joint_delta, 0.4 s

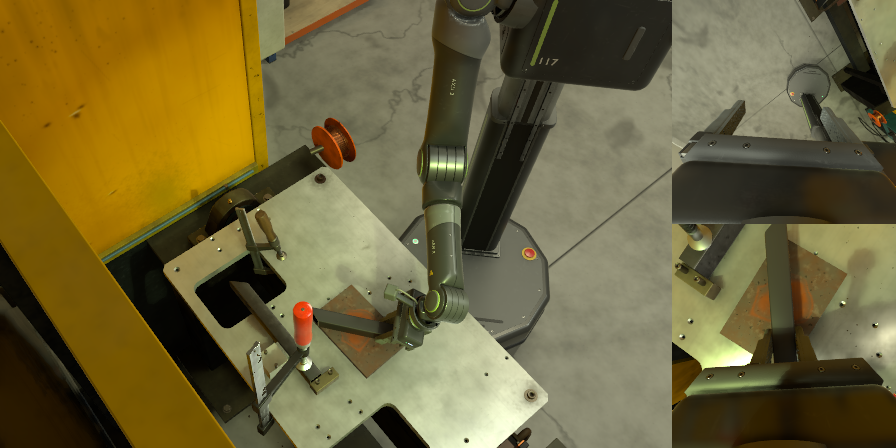R joints 25 1 57 -28 -88 -76, 525 -305 27, -5 -50 -86, -99 10 0, 30. L joints 12 146 131 -36 67 -154, 311 321 562, 0 0 -100, 0 -100 0, 110. Torso joints 929. Camera 1143 -388 1421, -53 -3 -85, -11 99 4

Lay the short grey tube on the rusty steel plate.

R500499498498501501528 L500500500500500500500
